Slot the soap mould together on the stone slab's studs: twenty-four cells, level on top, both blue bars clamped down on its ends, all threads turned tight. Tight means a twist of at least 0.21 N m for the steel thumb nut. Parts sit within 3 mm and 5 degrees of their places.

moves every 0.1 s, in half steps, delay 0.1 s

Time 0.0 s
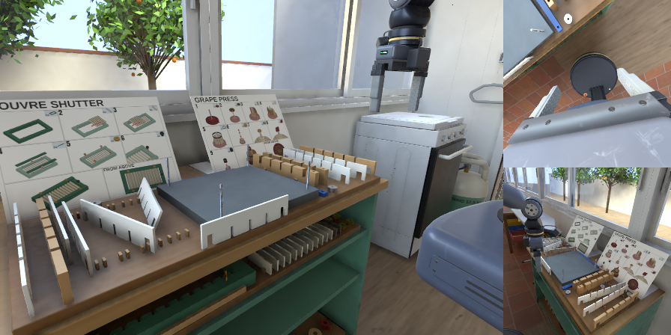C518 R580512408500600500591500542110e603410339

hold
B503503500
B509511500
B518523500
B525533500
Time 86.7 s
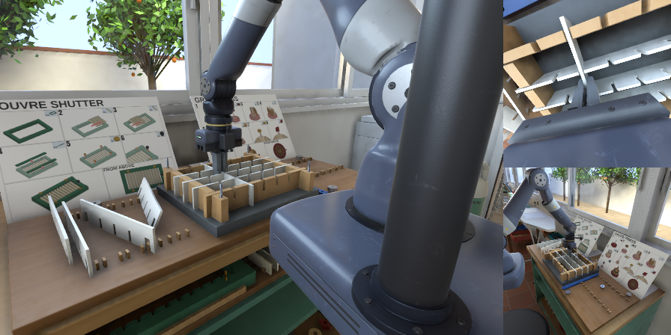C518 R481560424500600500577500564004e515433386

R502498501
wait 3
R501500498500500500510
hold
hold
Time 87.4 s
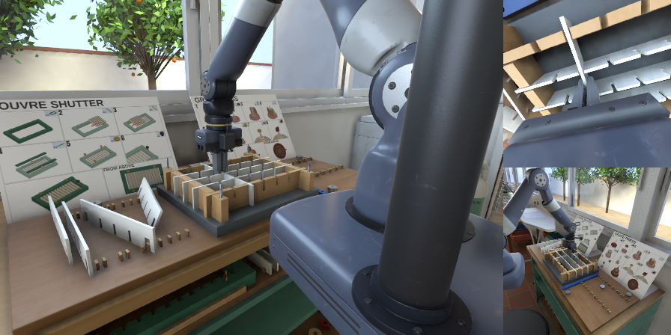C518 R481560424500600500577500564011e515433386

hold
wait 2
R503496499
R503490499
R503480499
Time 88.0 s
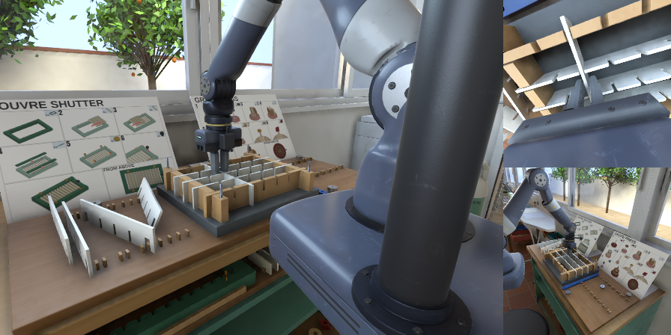C518 R481559424500600500577500564014e515433386

R500464500
R498450499
R474454489500502500500
R445470477500508500500
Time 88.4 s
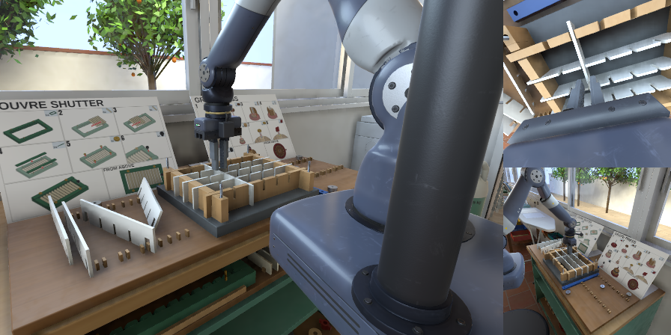C518 R480551424500600500577500564014e518430383

R422486468500512500500
R415496464500512500540
R413498463499510502540
R413500463499512502540
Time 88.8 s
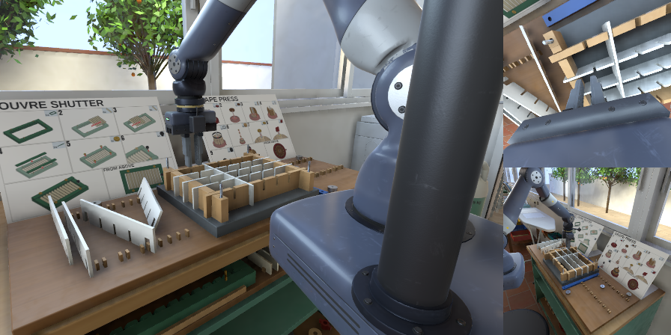C518 R463549417501600500582499558020e511431378

R412500465499512502533
R412500465500512500500
R424514469500510500500
R437532473499508502500
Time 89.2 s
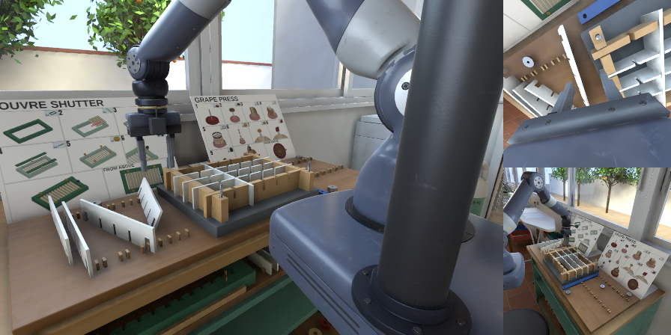C518 R441550408501600500587499549058e499439374

R460542482499506502500
R484538492
R496524498
hold
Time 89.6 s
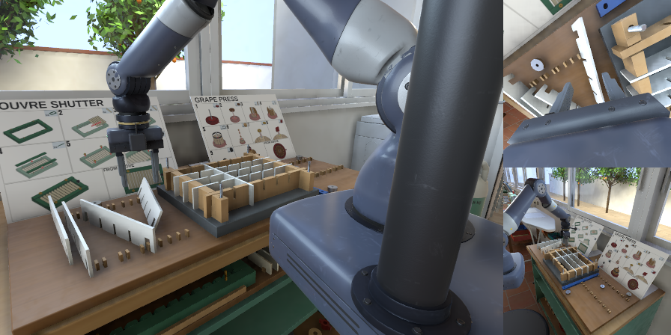C518 R435558406500600500588500547058e493445375

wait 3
R503498499
hold
R505498498
hold
R503498499
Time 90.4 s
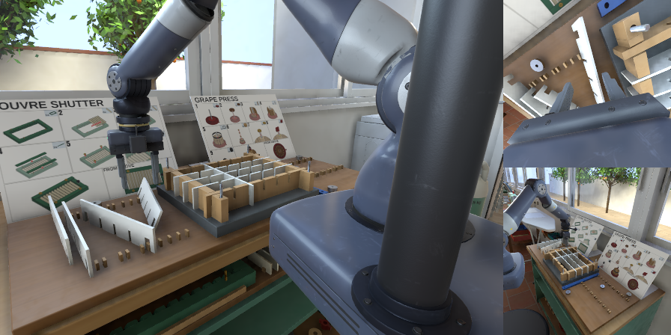C518 R436558406500600500588500547058e493445375

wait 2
R501512498
R500530500
R500538500
R502538501
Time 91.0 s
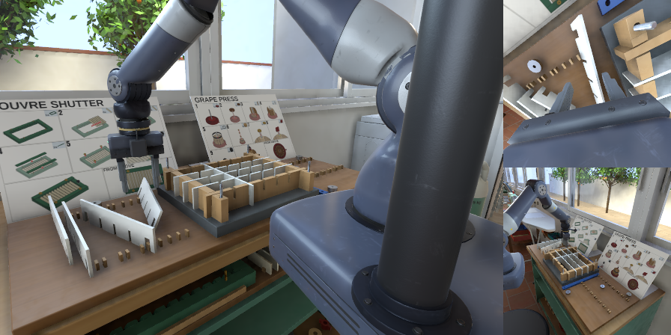C518 R435561406500600500588500547058e492447376

R503524499
hold
R503498499
R503498499502500501460
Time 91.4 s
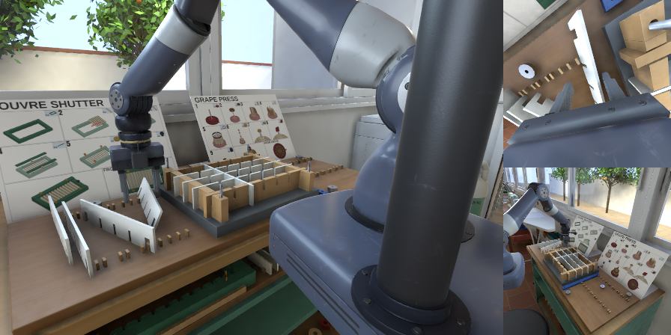C518 R436567406500600500588500547058e490450377

R503498499500500500460
R501498498500500500460
R502498501500500500460
R503498499500500500461
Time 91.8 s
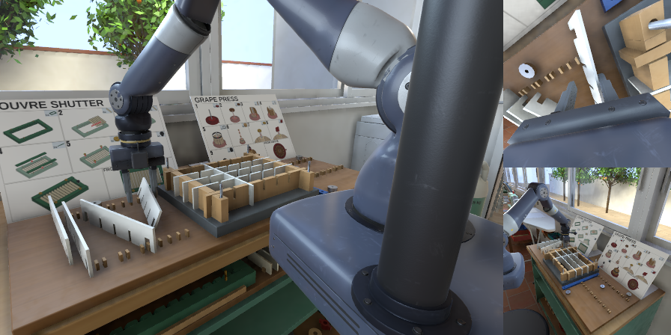C518 R436567406500600500588500547039e490450376

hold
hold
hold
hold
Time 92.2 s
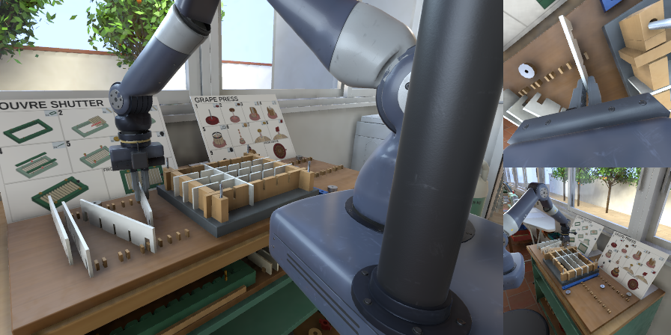C518 R436567406500600500588500547005e490450376

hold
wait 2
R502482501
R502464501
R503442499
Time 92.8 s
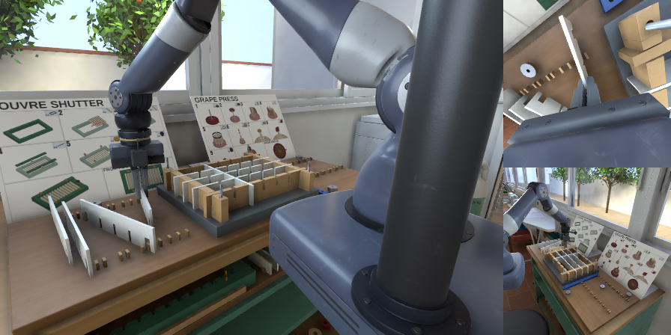C518 R435565406500600500588500547004e490449376

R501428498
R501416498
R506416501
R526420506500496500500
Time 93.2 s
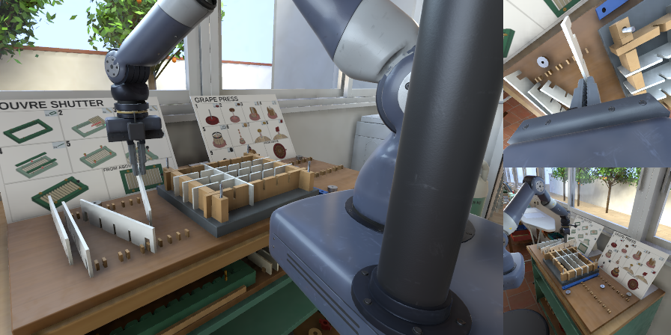C518 R436547406500600500588500547004e497439373

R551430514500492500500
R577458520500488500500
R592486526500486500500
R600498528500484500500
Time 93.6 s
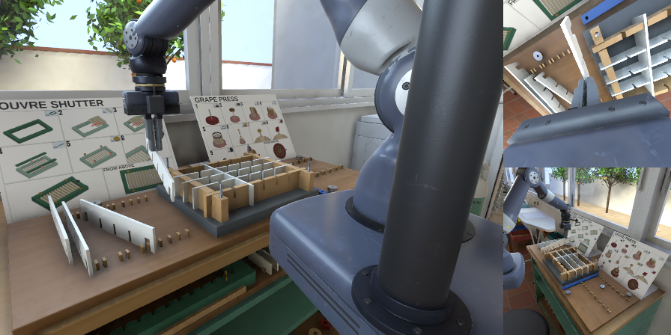C518 R451537410499600500584500554004e509430372

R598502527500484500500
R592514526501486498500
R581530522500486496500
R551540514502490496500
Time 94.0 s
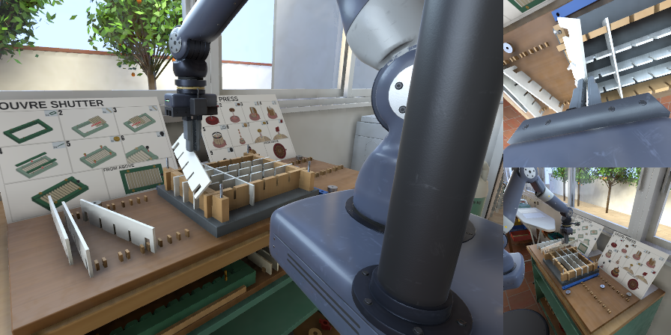C518 R469540416499600500578501563007e518425374

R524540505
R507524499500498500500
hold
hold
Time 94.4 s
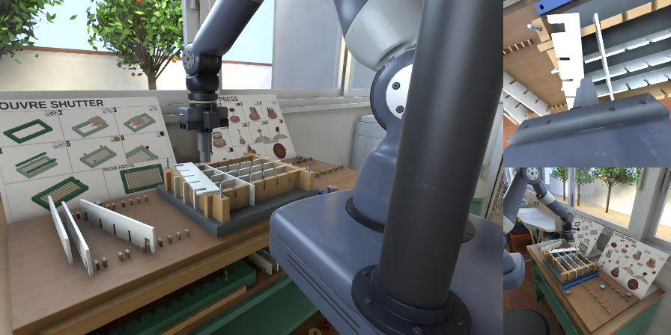C518 R472546417499600500576501564000e517427377

hold
R503500499495502506536
R503500499489504513500
R504502502486508520500
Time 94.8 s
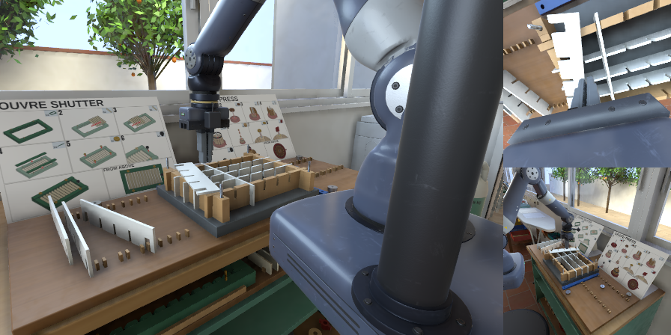C518 R473546417496600497577505564008e517427377

R502502501482510522500
R502500501481508524500
R502500501480508526500
R504500502479510528500
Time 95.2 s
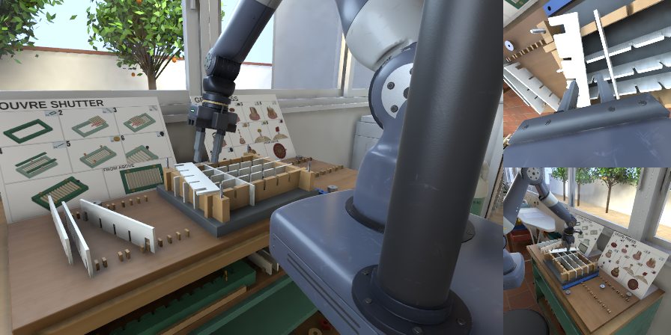C518 R473547417476596483578529556036e522427383

R502500501482510527500
R502500501482510527500
R502500501482510527500
R503498504483510530500
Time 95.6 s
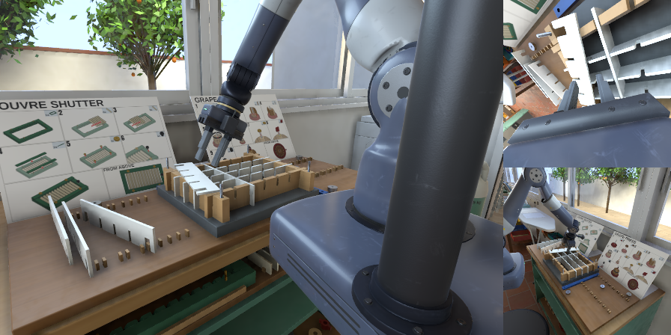C518 R473547418458587474574549546036e525429387

R503496504483508530500
R503498504484508528500
R501498503485508526500
R501498503489508521500
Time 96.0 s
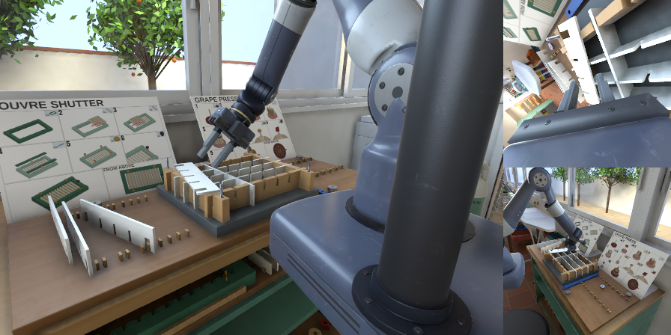C518 R473547419439573468564569534036e529433395

R503498504492506516500
R502498501495504511500
hold
hold
